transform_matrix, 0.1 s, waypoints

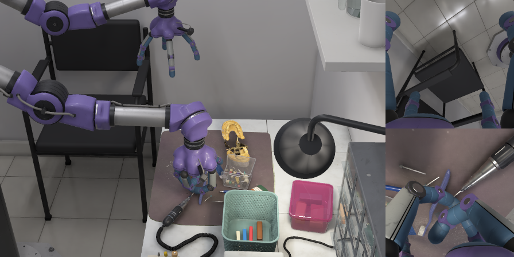R 734 -384 14, 1 1 -100, -75 66 0, 0, tips 0 -4 164, -26 0 113, 0 9 165, -146 0 157. L 736 258 130, 0 0 -100, 0 -100 0, 195, tips 0 110 179, 110 0 179, 0 -110 179, -110 0 179. Camera 533 -1718 1186, 12 81 -57, 99 -16 -2
right matrix: -0.659 -0.752 0.006 0.734 -0.752 0.659 0.007 -0.384 -0.010 0.000 -1.000 0.014; gripper: 0.000; thumb: 0.000 -0.004 0.164; index: -0.026 0.000 0.113; middle: 0.000 0.009 0.165; ring: -0.146 0.000 0.157
left matrix: 1.000 0.000 0.001 0.736 0.000 -1.000 0.000 0.258 0.001 0.000 -1.000 0.130; gripper: 0.195; thumb: 0.000 0.110 0.179; index: 0.110 0.000 0.179; middle: 0.000 -0.110 0.179; ring: -0.110 0.000 0.179

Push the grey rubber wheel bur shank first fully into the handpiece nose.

right matrix: -0.659 -0.752 0.007 0.732 -0.752 0.659 0.008 -0.386 -0.010 0.000 -1.000 0.013; thumb: 0.000 0.000 0.160; middle: 0.000 0.007 0.163
